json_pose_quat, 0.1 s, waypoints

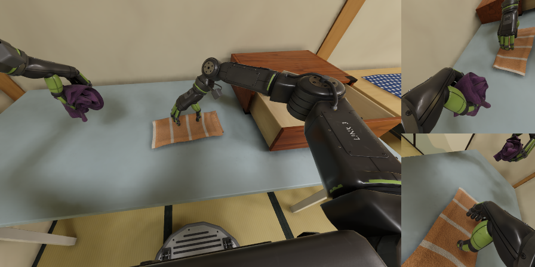R 536 -18 47, -1 -1 -100, -10 99 0, 66, tips 15 6 124, 21 87 125, 4 88 125, -13 88 122, -27 89 109. L 512 303 201, 0 0 -100, -86 51 0, 37, tips 20 -20 125, 21 -72 125, 4 -72 125, -13 -72 122, -27 -74 109. Base. Head -8 49. Camera 100 -9 466, 65 -9 -76, -14 -99 0
{"right": {"position": [0.536, -0.018, 0.047], "rotation": [0.006, 0.052, -0.999, 0.002], "gripper": 0.066, "thumb": [0.015, 0.006, 0.124], "index": [0.021, 0.087, 0.125], "middle": [0.004, 0.088, 0.125], "ring": [-0.013, 0.088, 0.122], "little": [-0.027, 0.089, 0.109]}, "left": {"position": [0.512, 0.303, 0.201], "rotation": [0.000, 0.496, -0.868, 0.000], "gripper": 0.037, "thumb": [0.020, -0.020, 0.125], "index": [0.021, -0.072, 0.125], "middle": [0.004, -0.072, 0.125], "ring": [-0.013, -0.072, 0.122], "little": [-0.027, -0.074, 0.109]}, "base": [0.000, 0.000, 0.000], "head": [-0.140, 0.856]}

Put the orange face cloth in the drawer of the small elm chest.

{"right": {"position": [0.535, -0.018, 0.033], "rotation": [0.003, 0.047, -0.999, 0.001], "gripper": 0.057, "thumb": [0.015, 0.011, 0.124], "index": [0.021, 0.082, 0.125], "middle": [0.004, 0.083, 0.125], "ring": [-0.013, 0.083, 0.122], "little": [-0.027, 0.086, 0.109]}, "left": {"position": [0.512, 0.302, 0.201], "rotation": [0.000, 0.500, -0.866, -0.001], "gripper": 0.036, "thumb": [0.020, -0.021, 0.124], "middle": [0.004, -0.071, 0.125]}, "base": [0.000, 0.000, 0.001], "head": [-0.129, 0.851]}
